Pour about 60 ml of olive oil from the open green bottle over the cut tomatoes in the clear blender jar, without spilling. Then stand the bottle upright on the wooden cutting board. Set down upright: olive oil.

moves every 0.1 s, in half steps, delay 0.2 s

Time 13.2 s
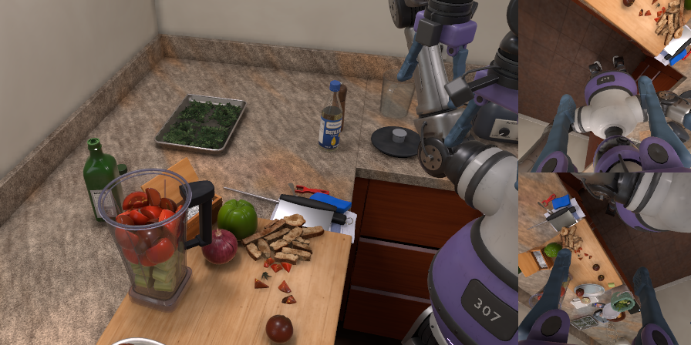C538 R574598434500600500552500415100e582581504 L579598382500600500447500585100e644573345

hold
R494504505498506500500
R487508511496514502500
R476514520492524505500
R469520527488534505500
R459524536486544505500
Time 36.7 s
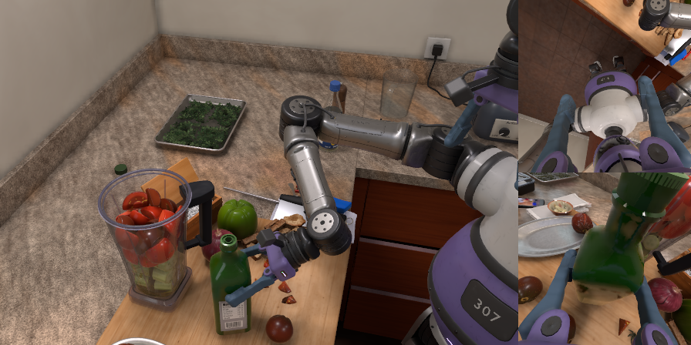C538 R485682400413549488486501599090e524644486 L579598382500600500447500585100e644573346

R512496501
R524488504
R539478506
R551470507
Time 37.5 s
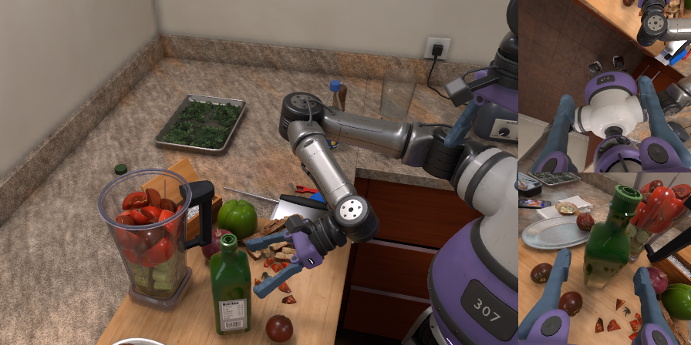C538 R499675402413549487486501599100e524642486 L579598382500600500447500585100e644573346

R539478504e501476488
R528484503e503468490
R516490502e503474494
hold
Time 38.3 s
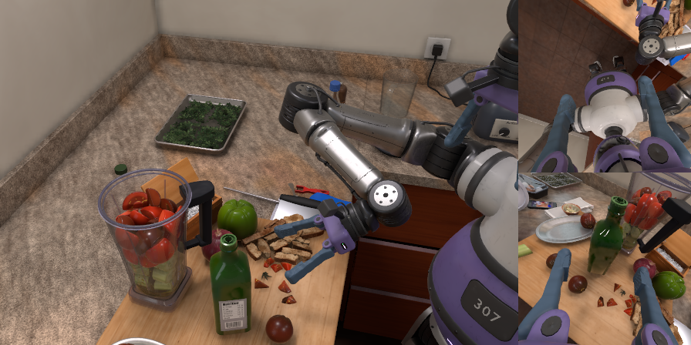C538 R511668404413549488486500599100e525633483 L579598382500600500447500585100e644573346

hold
R500502500
hold
hold
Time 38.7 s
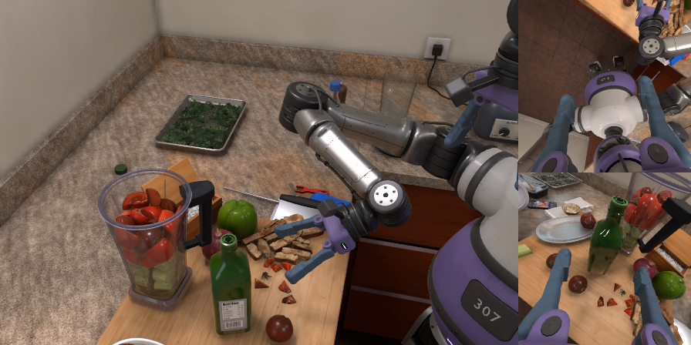C538 R511668404413549488486500599100e525633483 L579598382500600500447500585100e644573346

hold
hold
hold
hold
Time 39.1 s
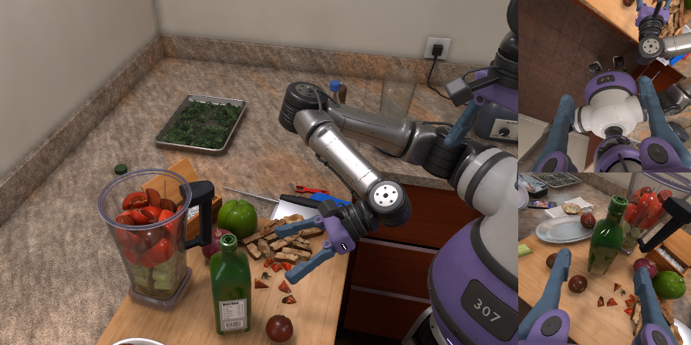C538 R511668404413549488486500599100e525633483 L579598382500600500447500585100e644573346

hold
hold
hold
hold
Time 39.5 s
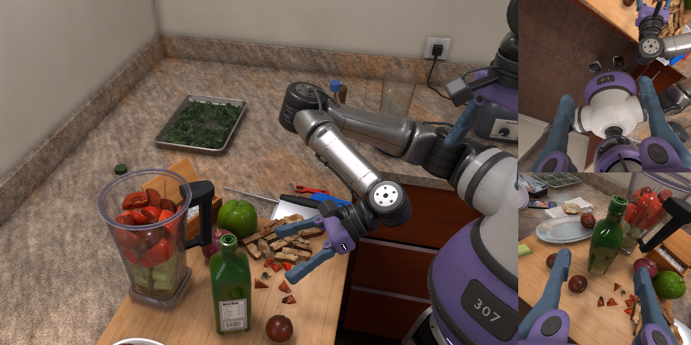C538 R511668404413549488486500599100e525633483 L579598382500600500447500585100e644573346

hold
hold
hold
hold
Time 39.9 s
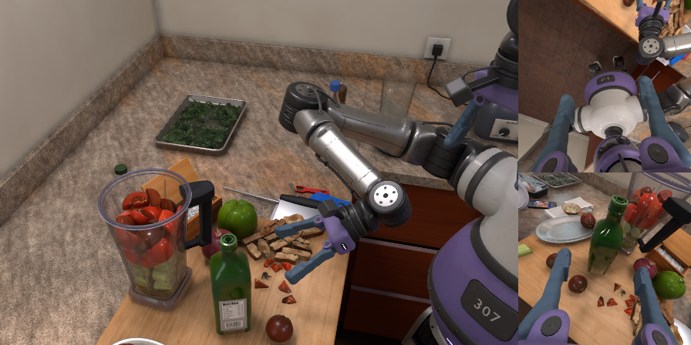C538 R511668404413549488486500599100e525633483 L579598382500600500447500585100e644573346

hold
hold
hold
hold
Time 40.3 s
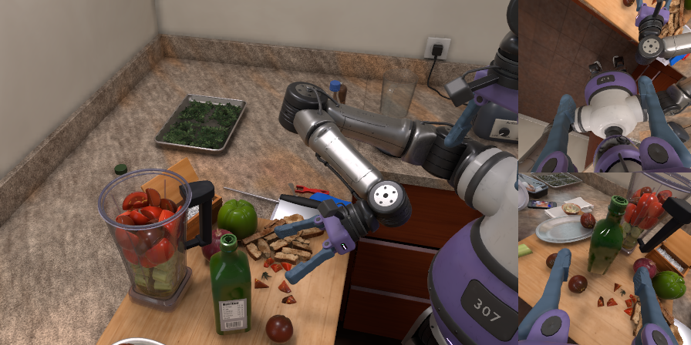C538 R511668404413549488486500599100e525633483 L579598382500600500447500585100e644573346

hold
hold
hold
hold
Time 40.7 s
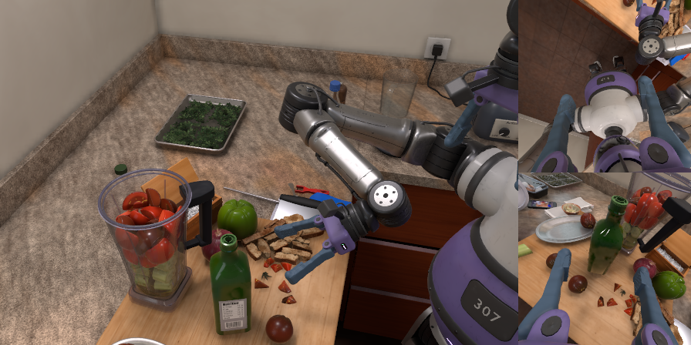C538 R511668404413549488486500599100e525633483 L579598382500600500447500585100e644573346

hold
hold
hold
hold
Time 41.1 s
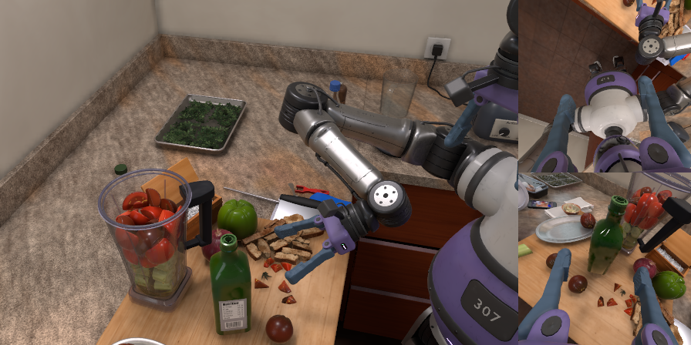C538 R511668404413549488486500599100e525633483 L579598382500600500447500585100e644573346

hold
hold
hold
hold
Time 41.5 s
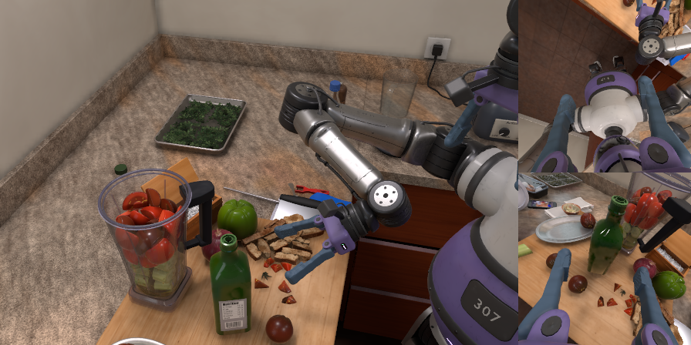C538 R511668404413549488486500599100e525633483 L579598382500600500447500585100e644573346

hold
hold
hold
hold
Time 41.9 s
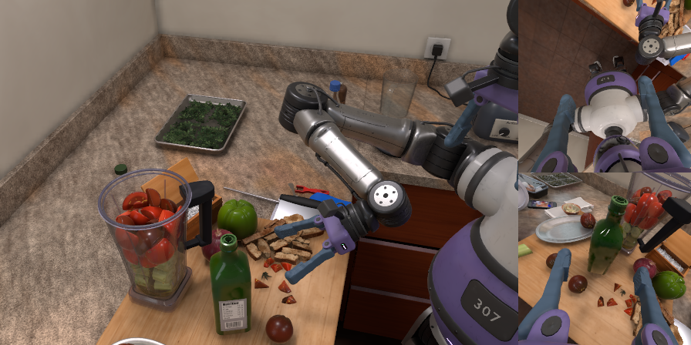C538 R511668404413549488486500599100e525633483 L579598382500600500447500585100e644573346

hold
hold
hold
hold
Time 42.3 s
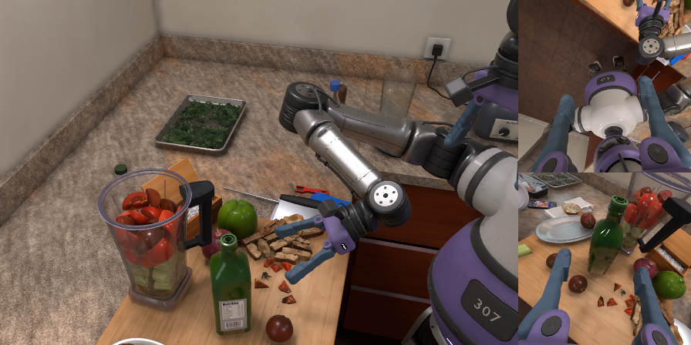C538 R511668404413549488486500599100e525633483 L579598382500600500447500585100e644573346

hold
hold
hold
hold
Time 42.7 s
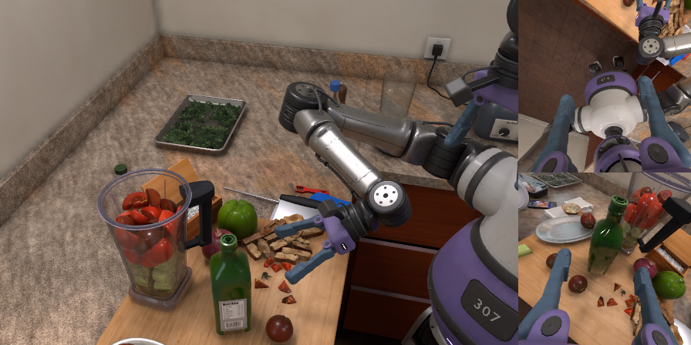C538 R511668404413549488486500599100e525633483 L579598382500600500447500585100e644573346

hold
hold
hold
hold
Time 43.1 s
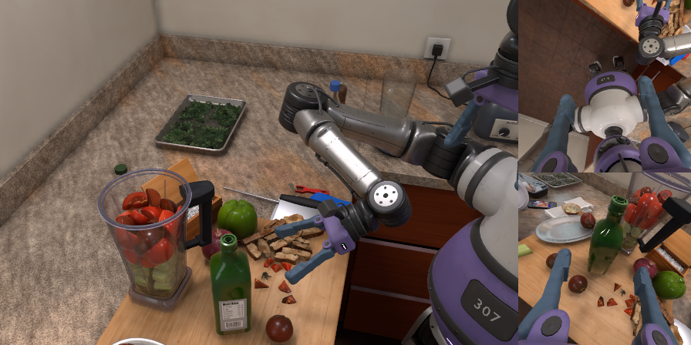C538 R511668404413549488486500599100e525633483 L579598382500600500447500585100e644573346

hold
hold
hold
hold
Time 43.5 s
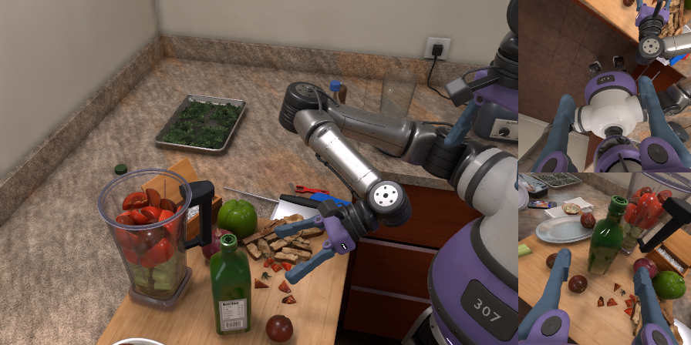C538 R511668404413549488486500599100e525633483 L579598382500600500447500585100e644573346

hold
hold
hold
hold
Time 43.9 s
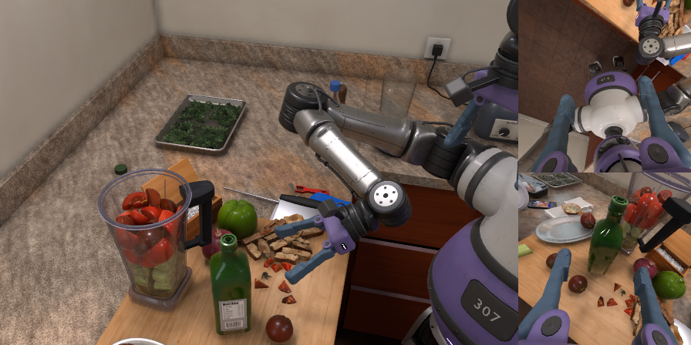C538 R511668404413549488486500599100e525633483 L579598382500600500447500585100e644573346

done
